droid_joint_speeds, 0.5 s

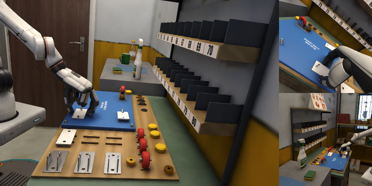R joints 6 -20 138 21 36 -57, 475 33 48, 1 -1 -100, 94 34 1, 52, tips 21 32 176, 34 105 178, 9 106 178, -14 61 80, -31 59 72. Torso joints 351. Base. Camera 888 -692 423, -20 93 -31, 96 24 12

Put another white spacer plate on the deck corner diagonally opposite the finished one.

[0.01, -0.01, -0.02, -0.02, 0.03, 0.00, 0.49, 0.002, -0.016, 0.000, 0.000, 0.003, 0.000, 0.000, 0.001, 0.000, 0.000, -0.010, 0.019, 0.002, -0.005, 0.018, 0.000, 0.000, 0.000, 0.000]
